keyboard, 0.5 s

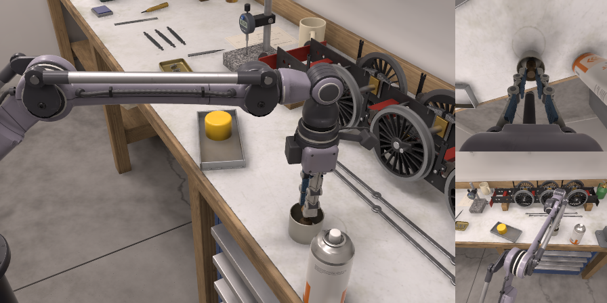R 134 574 596, -1 100 0, 10 0 -99, 18. Camera 654, -1 61 79, 100 2 0

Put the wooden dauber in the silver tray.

> r48 x8
